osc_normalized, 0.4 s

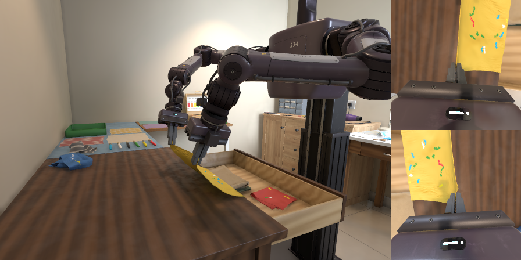R 576 -117 259, 18 38 -91, 98 1 20, 2. L 574 128 259, 19 -37 -91, -98 -1 -20, 2. Base. Camera 804 683 451, -37 -91 -17, -93 38 0

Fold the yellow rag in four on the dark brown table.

[0.181, 0.002, -0.009, 0.005, 0.031, 0.005, 0.90, 0.179, -0.003, -0.007, 0.000, 0.046, -0.003, 1.00, 0.000, 0.000, 0.000]
